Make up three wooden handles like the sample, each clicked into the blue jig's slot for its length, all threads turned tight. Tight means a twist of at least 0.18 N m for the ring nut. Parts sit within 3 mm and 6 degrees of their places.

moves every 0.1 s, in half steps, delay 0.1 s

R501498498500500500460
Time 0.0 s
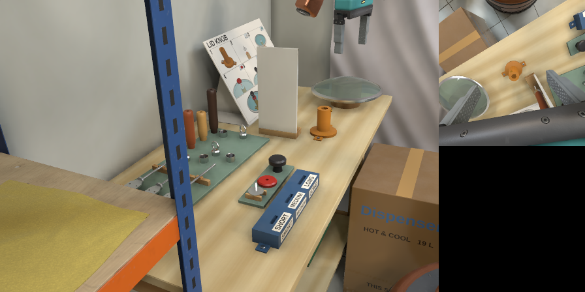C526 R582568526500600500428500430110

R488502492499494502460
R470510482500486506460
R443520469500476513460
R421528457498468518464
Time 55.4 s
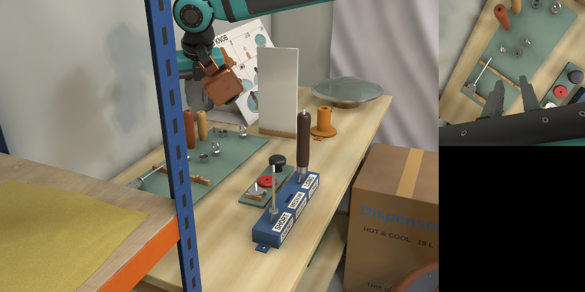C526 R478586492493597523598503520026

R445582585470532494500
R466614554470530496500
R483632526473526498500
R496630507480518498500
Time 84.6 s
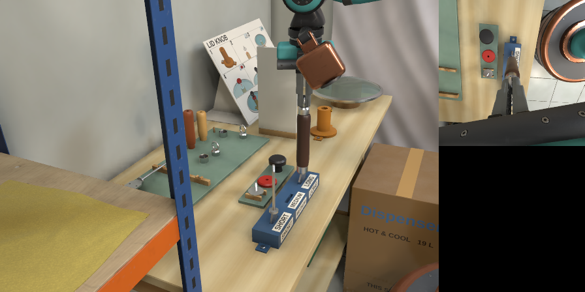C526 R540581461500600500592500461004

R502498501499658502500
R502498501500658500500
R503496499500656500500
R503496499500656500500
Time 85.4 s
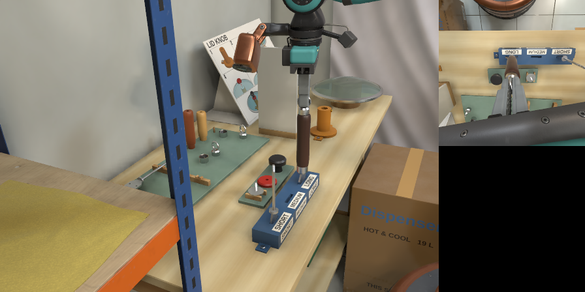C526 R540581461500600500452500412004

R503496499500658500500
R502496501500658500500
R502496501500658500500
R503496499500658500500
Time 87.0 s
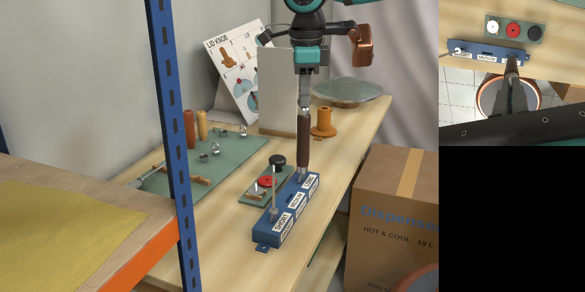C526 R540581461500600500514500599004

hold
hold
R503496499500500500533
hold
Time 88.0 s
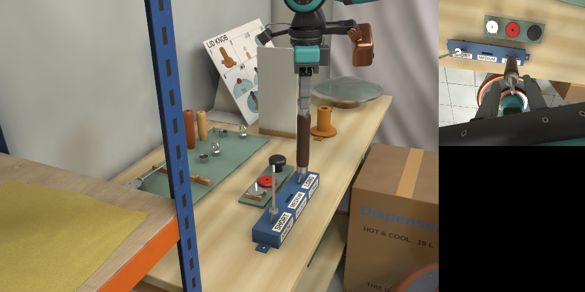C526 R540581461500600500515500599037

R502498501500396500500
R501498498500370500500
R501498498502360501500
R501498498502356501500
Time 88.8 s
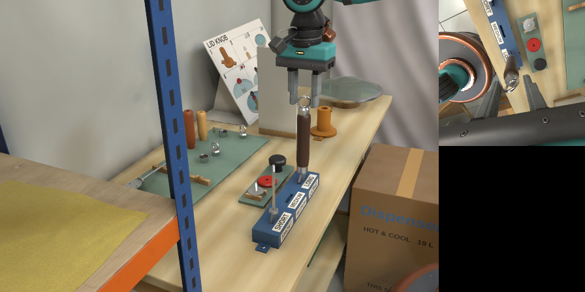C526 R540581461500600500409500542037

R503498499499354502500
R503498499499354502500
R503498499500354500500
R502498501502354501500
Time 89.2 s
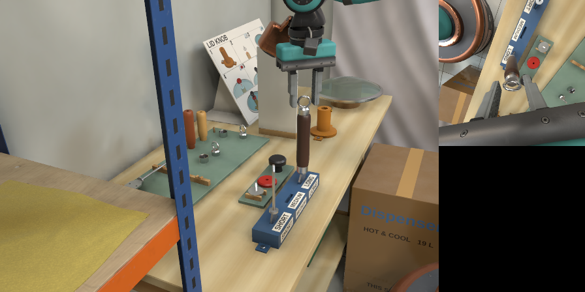C526 R540581461500600500403500476037

R502498501500378500500
R503498499499420502500
R503498499499460502500
hold
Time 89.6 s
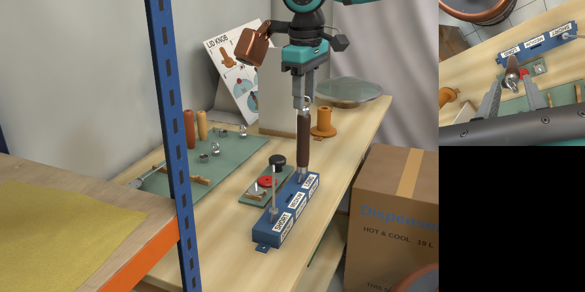C526 R540581461500600500442500419037

R501496498500496500463
hold
R500498500
hold
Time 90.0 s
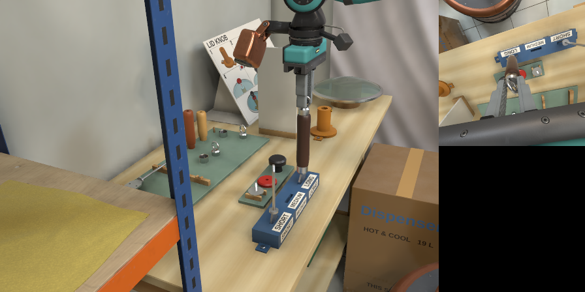C526 R540581461500600500445500417004

hold
hold
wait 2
R503498499500536500505
R503498499500572500500
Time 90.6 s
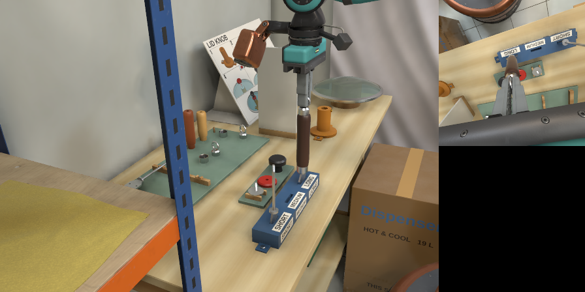C526 R540581461500600500444500417004

R503498499500602500500
R503498499500616500500
R502498501500618500500
R502498501500620500500
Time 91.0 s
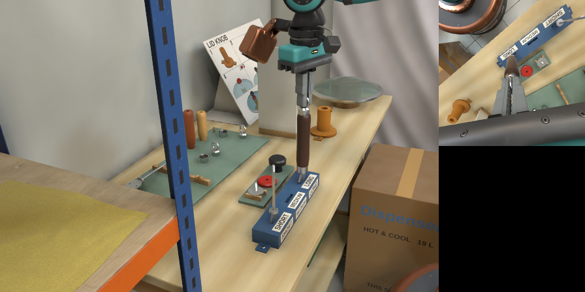C526 R540581461500600500411500455004

R502498501500622500500
R503498499500622500500
R503498499500622500500
R503498499500618500500
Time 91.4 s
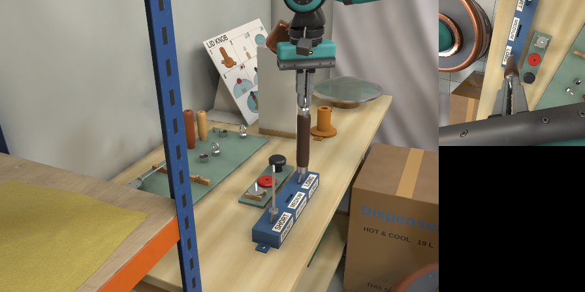C526 R540581461500600500401500517005

R502498501500608500500
R502498501500592500500
R502498501500566500505
R503498499500538500505
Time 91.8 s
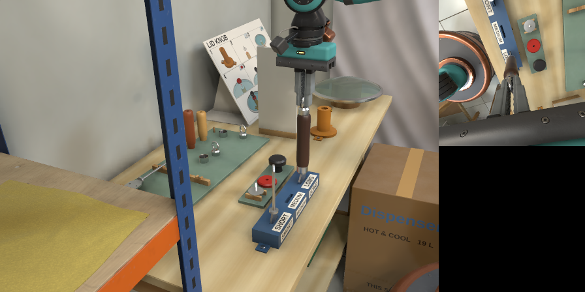C526 R540581461500600500424500565007

hold
R503498499500508500505
hold
hold
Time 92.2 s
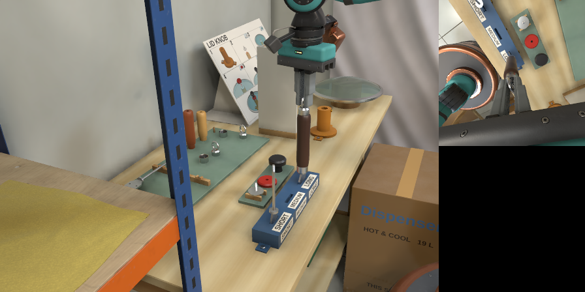C526 R540581461500600500431500573009

hold
hold
R503498499500504500527
hold
hold
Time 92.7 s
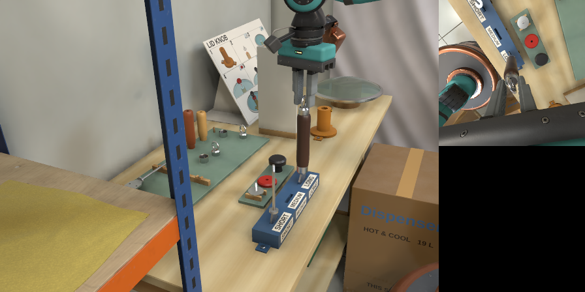C526 R540581461500600500432500573030

hold
R500482500
R500454500
R493438516504492499506
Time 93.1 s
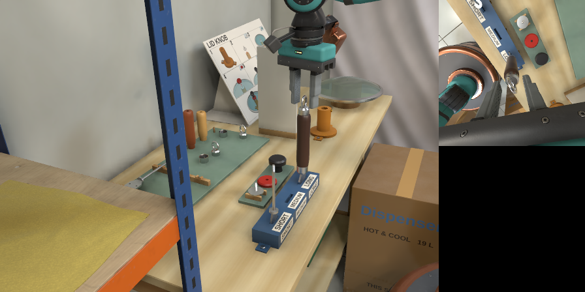C526 R540580461500600500433500574036

R482442542509480499500
R466458571515466501500
R458478589517458499500
R453490598521454501500
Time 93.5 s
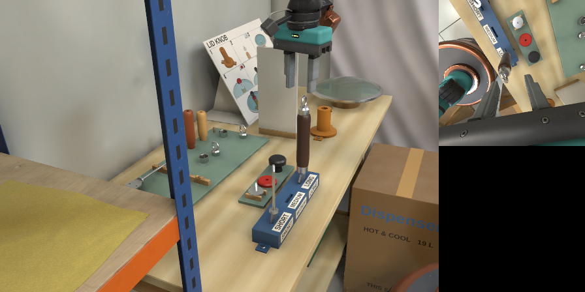C526 R537572468500600504425497566042

R453494600521454501500
R450498601523454501500
R450496601523454501500
R450498601523452501500
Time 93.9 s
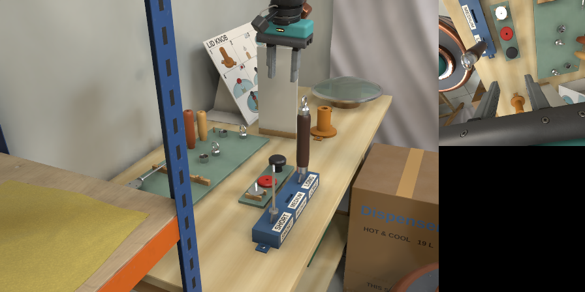C526 R529571483497599514411491546042

R450496601522452503500
R451498600522452503500
R451498600522454503500
R451502598523454501500
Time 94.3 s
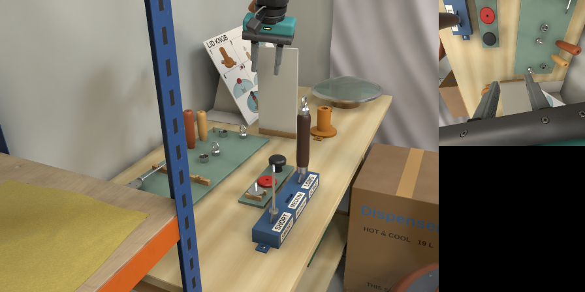C526 R521571499492597524403487521042

R452510594523454501500
R454522588523452501500
R457532581523452501500
R461546574523452501500
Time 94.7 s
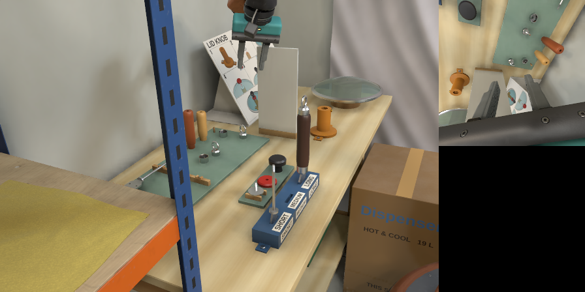C526 R514572511486594531401486498042

R464560566521452501500
R468572559520452502500
R469582555520454502500
R471586551522454503500
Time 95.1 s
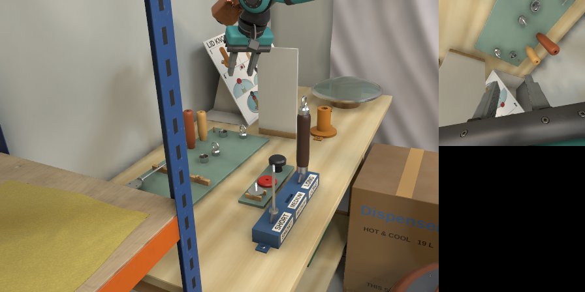C526 R507582523476590536406487469042

R471588549522454503500
R474588548523452501500
R474588548521452501500
R472590548521452501500
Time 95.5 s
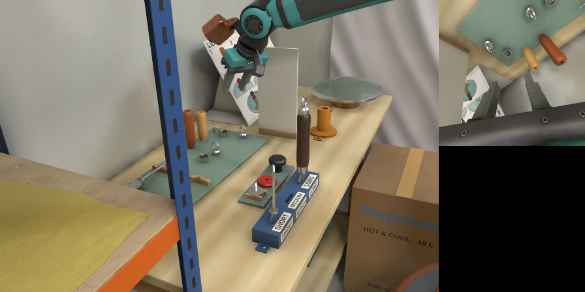C526 R503596531466585539417492445042

R471590549520454502500
R473592544518460502500
R478592535514470502500
R486576525508482501500
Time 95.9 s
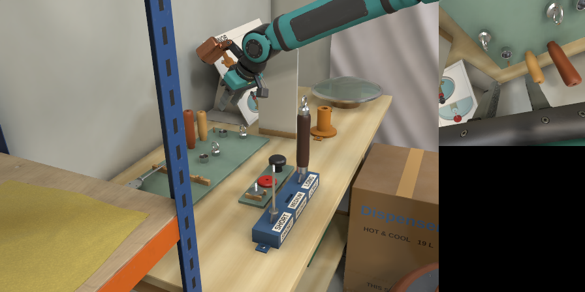C526 R498610538456581538432498426042

R492550512
R496522505502496501500
hold
hold
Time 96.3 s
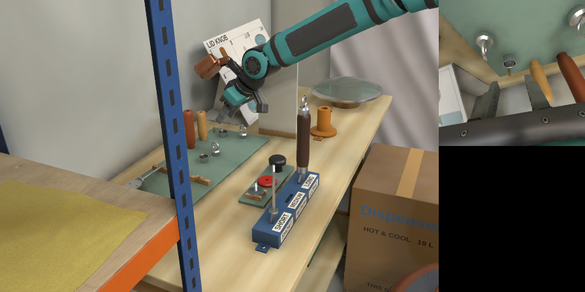C526 R496618541454580538437500423042

hold
hold
R497518501
R495536503
R492554506
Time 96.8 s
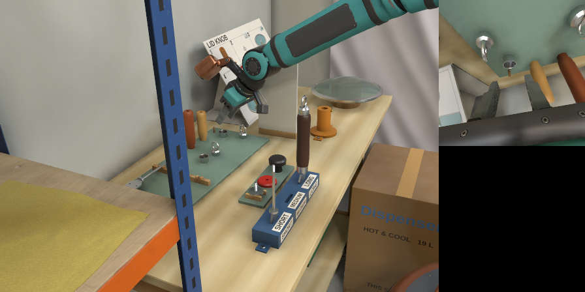C526 R496619541453580538437500422042

R492556506
R494550504
R497540503
R499524502
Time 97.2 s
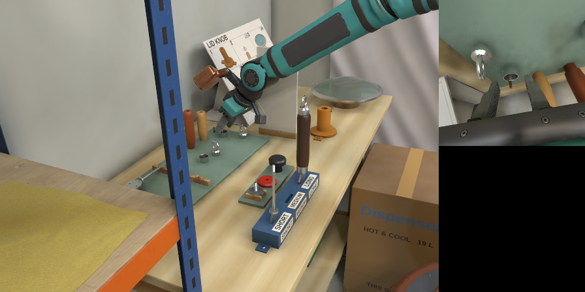C526 R495628542454580538437500422042

hold
hold
R501500498500500500460
R501498498500500500460
